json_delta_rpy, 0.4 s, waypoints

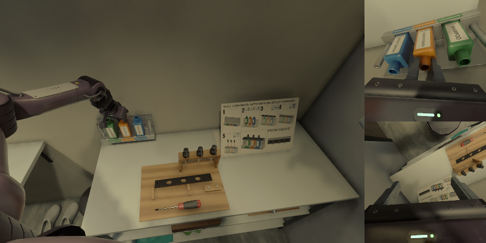R 412 -303 598, 0 0 -100, 0 100 0, 110. L 603 474 202, 35 2 -94, -7 100 0, 23. Base. Head 16 47. Camera 127 21 814, 66 19 -73, 28 -96 0

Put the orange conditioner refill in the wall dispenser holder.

{"right": {"position": {"x": 1.9, "y": 2.6, "z": 0.6}, "rotation": {"roll": -0.1, "pitch": 0.0, "yaw": 0.0}}, "left": {"position": {"x": 0.2, "y": 0.0, "z": 3.2}, "rotation": {"roll": -0.2, "pitch": 0.2, "yaw": -0.6}, "grip": 0.00}, "base": {"forward": 0.1, "left": 0.1, "turn_left": 0.0}}
